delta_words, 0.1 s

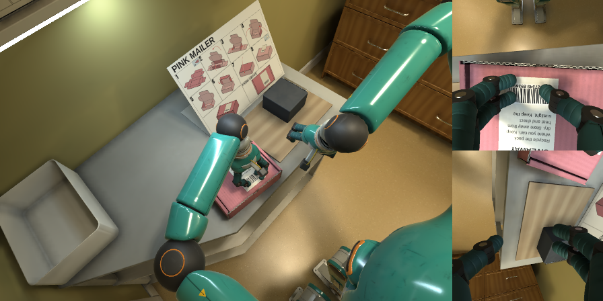R 162 613 335, -6 90 43, -83 -29 48, 58, tips 0 -38 146, 12 37 147, -12 37 147. L 10 706 273, 20 97 -15, -79 6 -61, 26, tips 0 22 145, 12 -21 147, -12 -21 146. Base. Camera 792, -9 88 46, 99 10 0

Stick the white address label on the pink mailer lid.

R left 1 down 1 away 1 tipaway 0 open 1t500500500i500501500m500501500 L down 10 tipaway 0 close 12t500492498i500507498m500506499 B500500500
